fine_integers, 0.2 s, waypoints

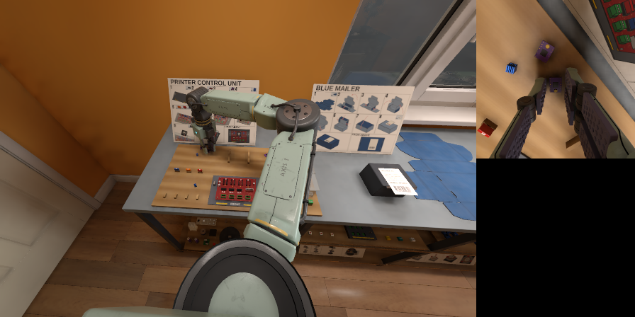R 764 182 36, 0 0 -100, 75 -66 0, 23. Base. Head 4 48. Camera 235 5 568, 67 5 -74, 7 -100 0
76381,18158,3642,-28658,-12867,48,2317,0,0,0,693,8392

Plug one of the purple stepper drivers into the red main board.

76390,18148,3622,-28660,-12876,35,0,-20,-2,-4,698,8392
